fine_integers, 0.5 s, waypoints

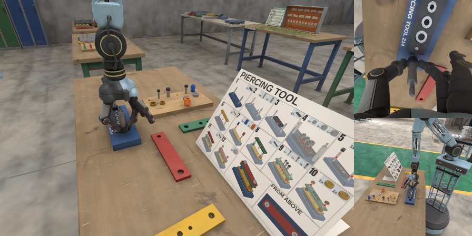R 405 -235 74, 0 0 -100, 72 -70 0, 23, tips 0 -25 176, 30 98 175, 0 21 178, -30 98 175. Base. Camera -144 -483 471, 84 9 -54, 11 -99 1
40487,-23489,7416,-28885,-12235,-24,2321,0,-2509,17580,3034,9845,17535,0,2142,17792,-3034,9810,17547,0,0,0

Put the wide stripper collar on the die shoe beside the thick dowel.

40434,-23464,5459,-28902,-12245,-71,848,0,-1730,17361,3034,9836,17541,0,972,17389,-3034,9802,17554,5,-1,0
